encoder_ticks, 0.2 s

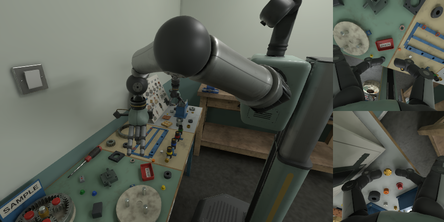R joints 89 23 -136 32 -61 37 -134, 682 -424 0, 0 -1 -100, -46 -89 1, 27, tips 0 -23 129, 23 102 130, 0 22 130, -23 102 130. L joints 134 58 -135 114 -76 17 -103, 466 362 171, -1 1 -100, 47 -88 -1, 22, tips 0 21 129, 23 -102 129, 0 -19 131, -23 -102 130. Torso joints 720. Base. Camera 120 790 553, 43 -80 -42, -88 -48 3
3063,2314,502,2409,1359,2468,524,27,0,-23,129,23,102,130,0,22,130,-23,102,130,3568,2707,511,3346,1183,2244,878,22,0,21,129,23,-102,129,0,-19,131,-23,-102,130,720,0,0,2048

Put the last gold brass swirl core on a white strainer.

3066,2318,507,2417,1356,2461,524,27,0,-23,129,23,103,129,0,22,130,-23,103,129,3568,2707,511,3346,1183,2244,879,22,0,21,129,23,-102,129,0,-19,131,-23,-102,130,720,0,0,2048
